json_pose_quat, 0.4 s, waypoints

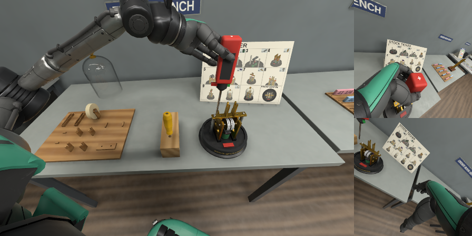R 417 -359 1098, 0 -1 -100, 94 35 0, 96, tips 15 -12 123, 21 106 124, 4 106 125, -13 107 122, -28 104 102. L 498 60 1157, 12 -85 -51, -97 -21 12, 36, tips 15 -20 124, 21 -71 125, 4 -72 126, -13 -72 122, -28 -67 109. Base. Head 24 38. Camera 139 35 1283, 62 31 -71, 40 -92 -6
{"right": {"position": [0.417, -0.359, 1.098], "rotation": [0.002, 0.571, 0.821, -0.002], "gripper": 0.096, "thumb": [0.015, -0.012, 0.123], "index": [0.021, 0.106, 0.124], "middle": [0.004, 0.106, 0.125], "ring": [-0.013, 0.107, 0.122], "little": [-0.028, 0.104, 0.102]}, "left": {"position": [0.498, 0.060, 1.157], "rotation": [0.350, 0.694, -0.522, 0.351], "gripper": 0.036, "thumb": [0.015, -0.020, 0.124], "index": [0.021, -0.071, 0.125], "middle": [0.004, -0.072, 0.126], "ring": [-0.013, -0.072, 0.122], "little": [-0.028, -0.067, 0.109]}, "base": [0.000, 0.000, 0.000], "head": [0.413, 0.668]}

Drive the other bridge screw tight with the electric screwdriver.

{"right": {"position": [0.417, -0.360, 1.098]}, "left": {"position": [0.497, 0.061, 1.143], "rotation": [0.349, 0.693, -0.524, 0.350], "gripper": 0.021, "thumb": [0.019, -0.060, 0.109], "index": [0.021, -0.050, 0.119], "middle": [0.004, -0.059, 0.122], "ring": [-0.012, -0.066, 0.121]}}
